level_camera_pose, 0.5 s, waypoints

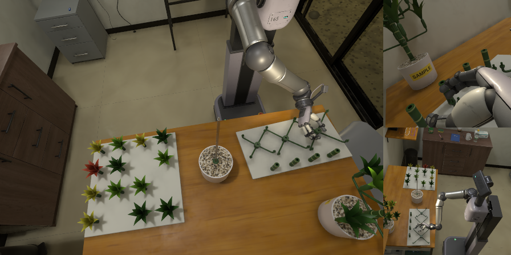R 443 716 334, 63 31 -71, -75 0 -67, 35, tips 13 16 104, 20 63 105, 5 63 105, -9 34 55. Base. Camera 807, -8 88 47, 100 9 0
R611679334563531429425500433035t500500500i500500500m500500500r500500500 B500500500

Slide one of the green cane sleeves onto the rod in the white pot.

R623687317563531429425500433035i500499500r500500499
